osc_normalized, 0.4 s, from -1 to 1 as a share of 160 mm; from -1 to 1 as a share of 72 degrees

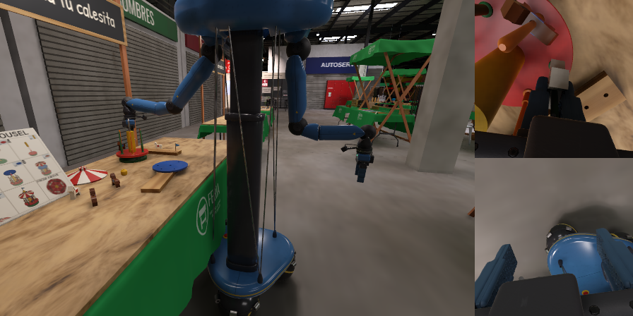R 42 -563 771, 0 0 -100, -98 18 0, 94. L 110 778 884, -2 2 -100, 78 62 0, 16. Base. Camera -1096 -176 1168, 94 20 -28, 21 -98 1

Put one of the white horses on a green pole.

[0.000, 0.000, 0.000, 0.000, 0.000, 0.000, -1.00, 0.000, -0.001, -0.003, 0.000, 0.000, 0.000, 0.35, 0.000, 0.000, 0.000]
